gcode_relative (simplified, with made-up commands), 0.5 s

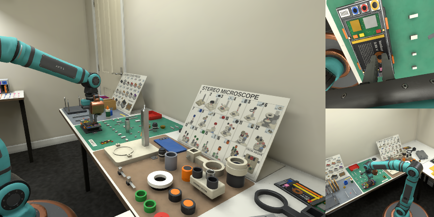R 483 -162 835, -1 1 -100, 73 -68 -1, 10. Base. Camera -507 -795 1182, 94 22 -24, 23 -97 0

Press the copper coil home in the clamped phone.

G91 G1 X0.1 Y0.4 Z-9.2 A0.0 B0.0 C0.0 S0.1
